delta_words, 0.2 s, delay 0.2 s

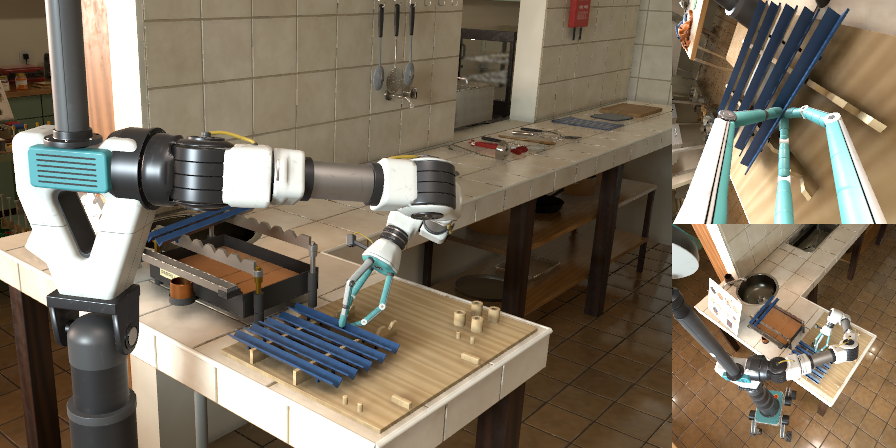R 36 700 1476, -48 71 -52, 48 71 52, 0, tips 0 -8 198, 4 3 199, -4 3 200. Base. Camera 743, 1 31 95, 100 -2 0

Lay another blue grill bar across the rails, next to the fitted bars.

R left 3 up 87 away 4 cw 5 open 10t500511496i483490492m518489492 B500500500
